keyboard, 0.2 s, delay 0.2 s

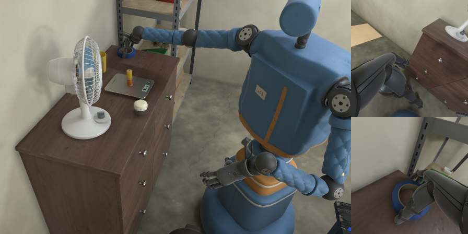R -243 880 1641, -37 93 0, -8 -3 100, 96, tips 20 -14 122, 30 114 116, 6 113 115, -19 113 113. L 221 891 764, -24 65 72, 78 -32 54, 96, tips 17 13 122, 29 -106 123, 6 -107 125, -18 -107 121. Camera 1722, 5 64 77, 100 -7 0

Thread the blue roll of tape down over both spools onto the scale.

R> x7 thumb -1 -1 -1 index 0 -4 1 middle 0 -1 0 ring 0 -4 1
